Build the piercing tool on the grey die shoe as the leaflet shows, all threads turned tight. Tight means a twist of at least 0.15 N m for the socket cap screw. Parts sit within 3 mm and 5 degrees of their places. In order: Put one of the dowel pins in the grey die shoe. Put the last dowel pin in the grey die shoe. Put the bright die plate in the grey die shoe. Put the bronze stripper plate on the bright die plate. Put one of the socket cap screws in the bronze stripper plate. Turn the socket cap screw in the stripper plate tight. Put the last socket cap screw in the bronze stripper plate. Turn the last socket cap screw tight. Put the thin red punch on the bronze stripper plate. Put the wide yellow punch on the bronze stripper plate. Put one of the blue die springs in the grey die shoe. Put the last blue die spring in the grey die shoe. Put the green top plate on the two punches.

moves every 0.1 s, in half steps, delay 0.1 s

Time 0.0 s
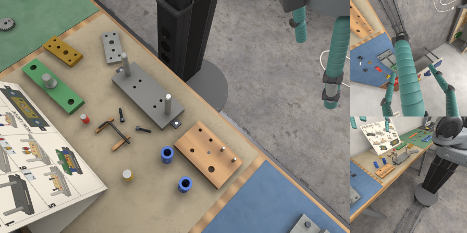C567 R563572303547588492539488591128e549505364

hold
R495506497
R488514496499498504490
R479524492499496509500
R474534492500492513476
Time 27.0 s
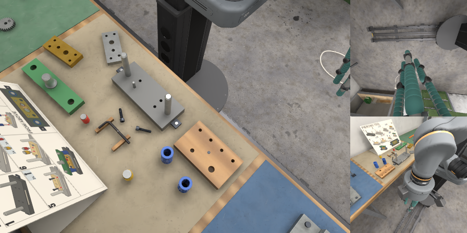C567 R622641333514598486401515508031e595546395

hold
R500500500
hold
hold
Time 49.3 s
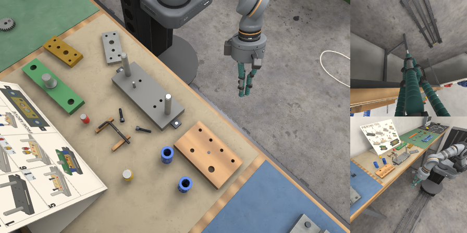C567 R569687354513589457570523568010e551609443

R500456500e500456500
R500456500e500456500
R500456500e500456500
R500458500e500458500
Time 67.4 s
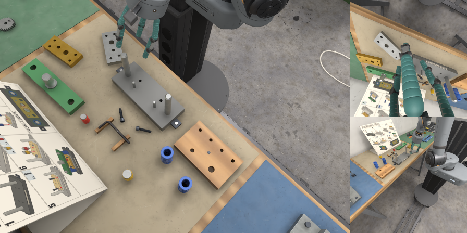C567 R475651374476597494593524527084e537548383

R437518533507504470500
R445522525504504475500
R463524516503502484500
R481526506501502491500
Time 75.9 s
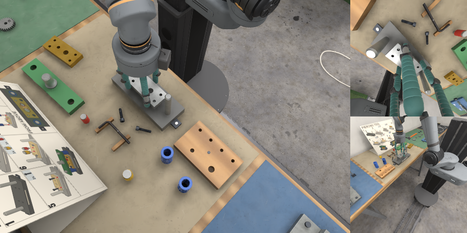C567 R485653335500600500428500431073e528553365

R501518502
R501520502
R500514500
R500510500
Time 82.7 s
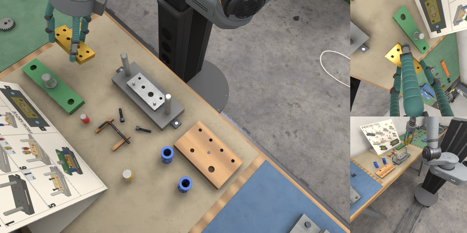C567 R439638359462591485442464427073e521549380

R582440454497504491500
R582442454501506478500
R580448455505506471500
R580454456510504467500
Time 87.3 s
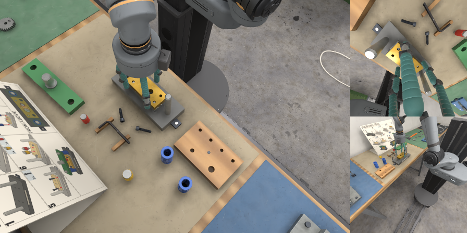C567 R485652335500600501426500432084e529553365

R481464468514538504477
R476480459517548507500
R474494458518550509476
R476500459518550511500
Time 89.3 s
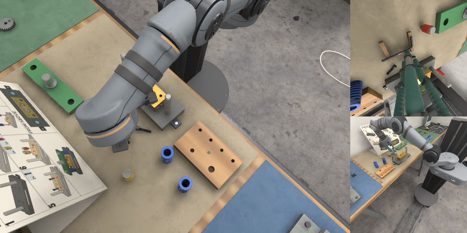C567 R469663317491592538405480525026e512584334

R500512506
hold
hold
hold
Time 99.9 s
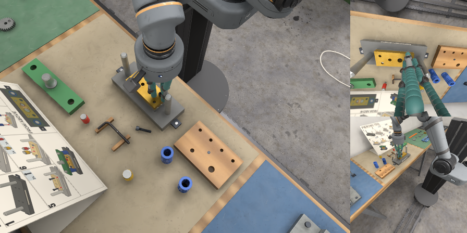C567 R497651331500600500597500526019e541560365

R500500500499392498500
R500500500498392501500
R500500500498390501500
R500500500500390500500
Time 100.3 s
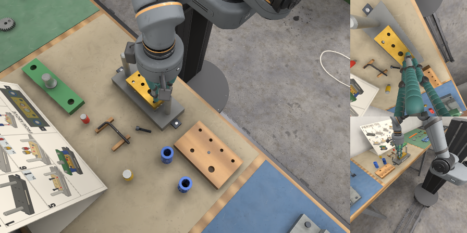C567 R497651331500600500547500588019e541558365

R500500500500392500500
R500500500499392498500
R501500502499392498500
R498500501500392500500
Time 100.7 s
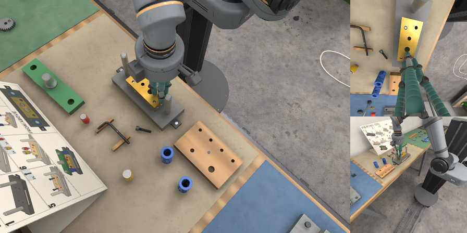C567 R497651331500600500467500595019e540557365

R500500500500392500500
R502500499500392500500
R500500500500392500500e499504498
R500500500499392498500
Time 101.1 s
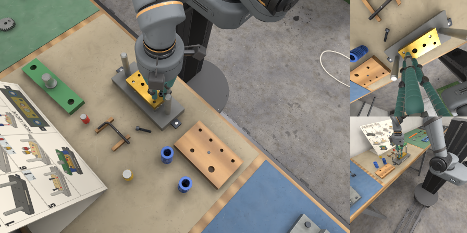C567 R497651331500600500413500550019e540556365

R500500500499392498500
R498500501500392500500
R500500500500392500500
R502500499500392500500
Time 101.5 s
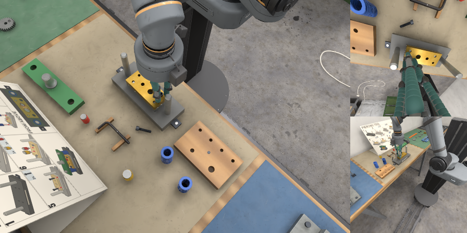C567 R497651331500600500408500462019e539555364

R500500500500390500500
R500500500500390500497
R500500500499392498500
R500500500499400498481
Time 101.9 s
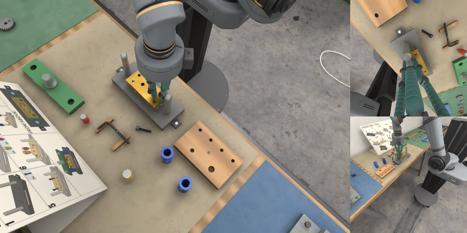C567 R497651331500600500466500406018e539554364

R498500501498442501500
R498500501498486501500
R498500501500510500500
R498502501500524500500
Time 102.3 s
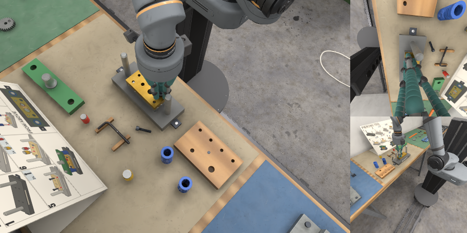C567 R497651331500600500501500400012e539554365

R498502501501556502500
R498502501503590501500
R498502501502604499500
R498502501500606500500
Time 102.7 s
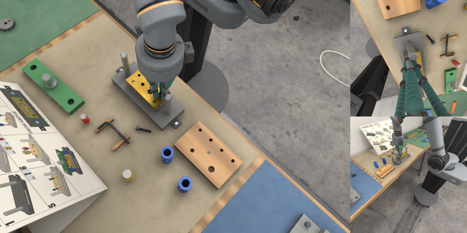C567 R497651331500600500452500412011e539554364

R498502501500608500500
R498502501500608500500
R498502501502608499500
R497502499502606499500e504510501
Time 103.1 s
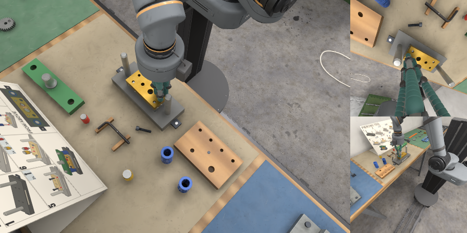C567 R497651331500600500403500475011e539555364

R498500501500606500500
R498500501501608502500
R498500501501608502500
R498500501500606500500
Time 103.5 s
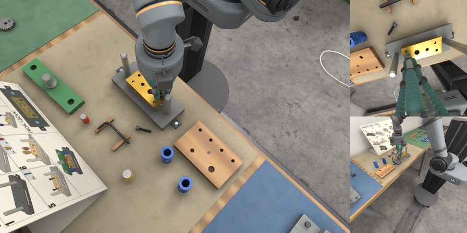C567 R497651331500600500410500544011e540557365

R498500501500606500500
R498500501501608502500
R498500501501608502500
R498500501500608500500
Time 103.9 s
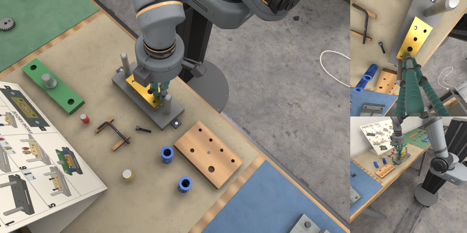C567 R497651331500600500479500598011e540557365

R498500501500606500500
R497500499502606499500
R497500499502608499500
R498500501501608502500e504510501
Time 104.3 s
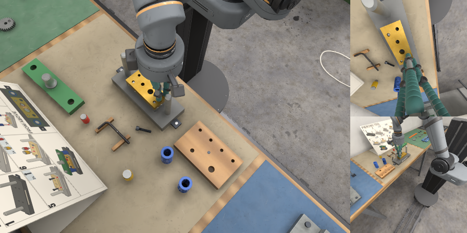C567 R497651331501600500557500583011e540558365

R498500501501606502500
R498500501501606502500
R497500499501608502500
R497500499502608499500
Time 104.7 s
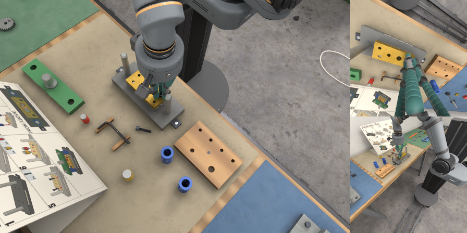C567 R497651331500600500599500516011e541560365

R497500499502606499500
R497500499501606502500
R498500501501606502500
R497500499501600502500
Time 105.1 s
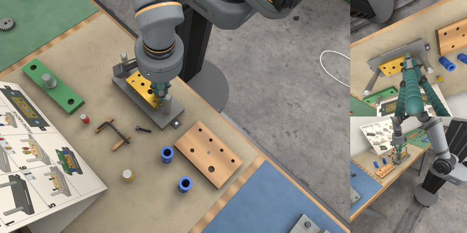C567 R497651331500600500580500440011e541561365

R497500499500564500500
R497500499500522500500
hold
hold
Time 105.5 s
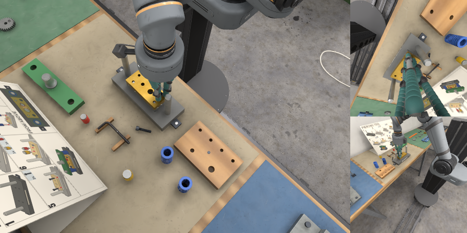C567 R497651331500600500551500414011e541561365

R497500499500502500510
R497500499500504500507
R500498500500496500500
R502498499500480500500
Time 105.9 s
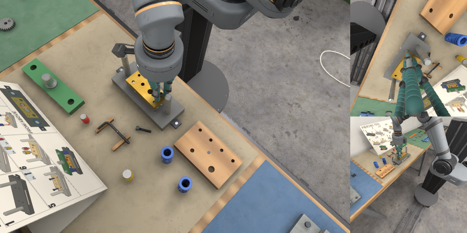C567 R497651331500600500550500413019e541561365

R502498499500446500500
R500500500500410500500
R500502500500394500500
R502500499500392500500
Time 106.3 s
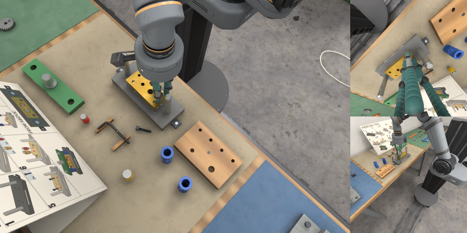C567 R497651331500600500585500447019e541560365

R500500500498392501500
R500500500498392501500e502500499
R500500500500392500500
R500500500500392500500
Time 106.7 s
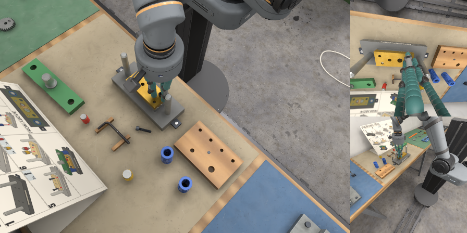C567 R497651331500600500597500526019e541560365

R500500500500390500500
R500500500500390500500
R500500500499392498500
R500500500499392498500
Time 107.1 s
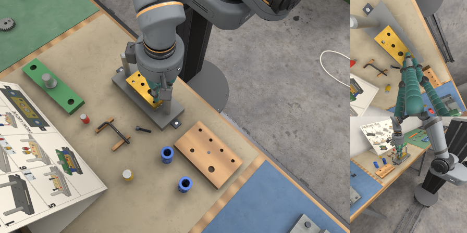C567 R497651331500600500547500588019e540558365

R498500501500392500500
R501500502500392500500
R500500500500392500500
R500500500499392498500
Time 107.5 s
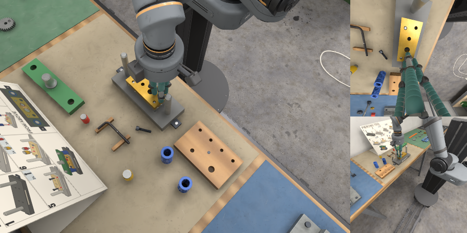C567 R497651331500600500468500595019e540557365

R500500500499392498500
R500500500500392500500e502502499
R500500500498392501500
R502500499500392500500
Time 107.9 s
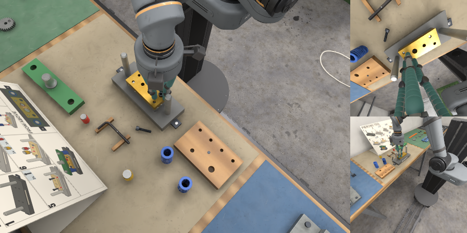C567 R497651331500600500409500541019e540557365

R500500500500392500500
R500500500500390500500
R500500500499390498500
R500500500500392500500
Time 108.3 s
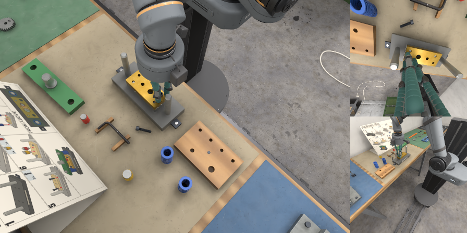C567 R497651331500600500408500461019e539555365

R498500501500392500500
R500500500500392500497
R500500500500392500500
R500500500500400500482
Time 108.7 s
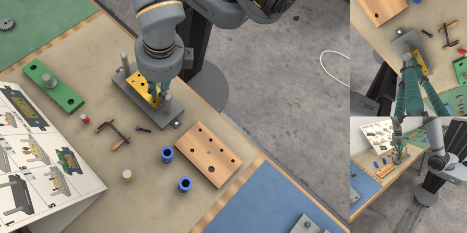C567 R497651331500600500465500406016e539554364

R500500500500442500500
R500500500500486500500
R498500501500510500500
R498500501500524500500
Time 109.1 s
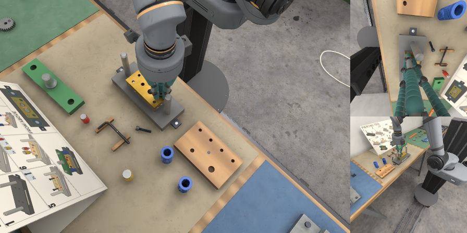C567 R497651331500600500499500400012e539554364

R498500501500556500500
R498500501500588500500
R498500501500604500500
R498500501500608500500
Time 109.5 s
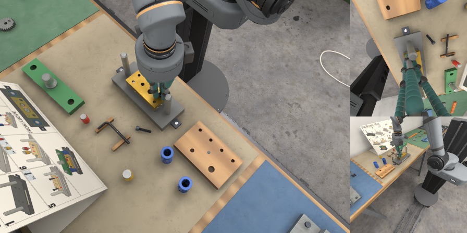C567 R497651331500600500452500412011e539554365

R498500501502608499500
R498500501502608499500e504514499
R498500501501606502500
R498500501501606502500
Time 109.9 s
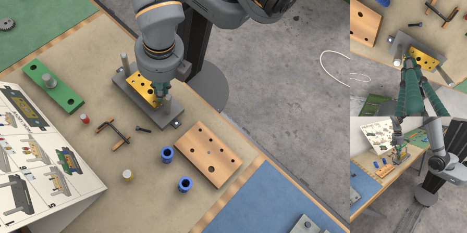C567 R497651331501600500403501475011e540556365

R498500501500608500500
R497500499500608500500
R498500501500606500500
R498500501500606500500
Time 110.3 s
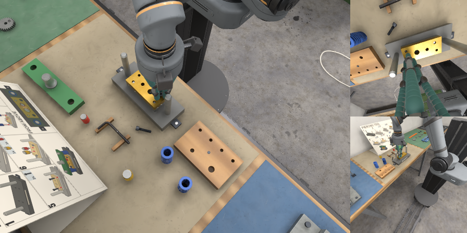C567 R497651331500600500415500552011e540557365

R498500501502608499500
R497500499502608499500
R498500501501608502500
R498500501501606502500
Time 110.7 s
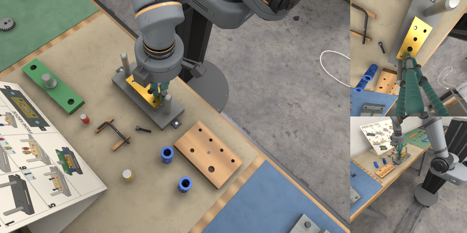C567 R497651331501600500479500598011e540558365

R498500501501606502500
R497500499501608502500
R498500501500608500500
R497500499500606500500
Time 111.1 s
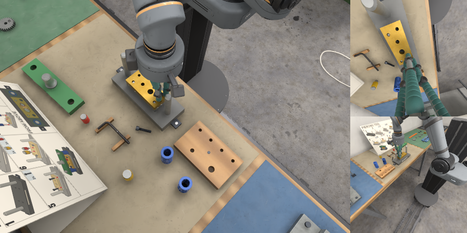C567 R497651331500600500557500582011e541559365

R497500499502606499500
R497500499503608501500
R498500501501608502500
R498500501501606502500e504510505
